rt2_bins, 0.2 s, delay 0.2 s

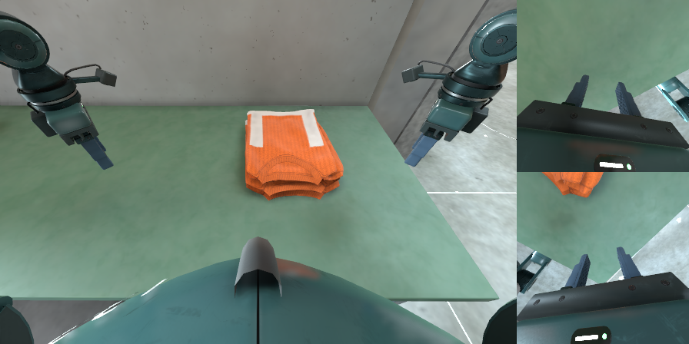R 422 -333 995, 0 0 -100, 76 -65 0, 50. L 419 330 991, 0 0 -100, -77 -64 0, 50. Base. Head 0 48. Camera 108 0 1282, 67 0 -74, 0 -100 0

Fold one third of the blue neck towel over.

0 128 128 128 128 128 128 139 128 128 128 128 128 128 139 127 145 128 128 128
